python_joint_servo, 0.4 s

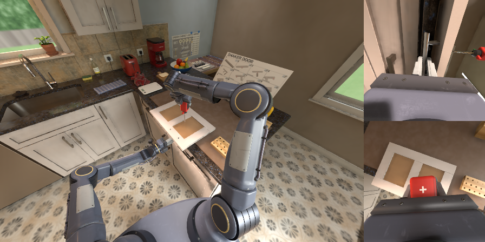R joints 0 33 23 77 -64 75 81, 601 -245 1162, 36 -40 -85, -73 -68 1, 42. L joints 22 97 43 75 61 32 -72, 563 -148 894, 29 -96 1, 0 1 100, 11. Torso joints 580. Base. Head -19 45. Camera 52 -28 1596, 67 -24 -71, -33 -94 0
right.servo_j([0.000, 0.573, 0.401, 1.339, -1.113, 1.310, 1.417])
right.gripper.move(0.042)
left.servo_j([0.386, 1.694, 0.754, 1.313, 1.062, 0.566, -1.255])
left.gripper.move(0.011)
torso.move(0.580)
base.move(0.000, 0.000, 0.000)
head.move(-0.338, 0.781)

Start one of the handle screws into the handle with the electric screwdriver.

right.servo_j([-0.145, 0.708, 0.425, 1.255, -1.147, 1.361, 1.480])
right.gripper.move(0.032)
left.servo_j([0.389, 1.697, 0.755, 1.311, 1.061, 0.573, -1.259])
left.gripper.move(0.000)
torso.move(0.581)
head.move(-0.335, 0.781)
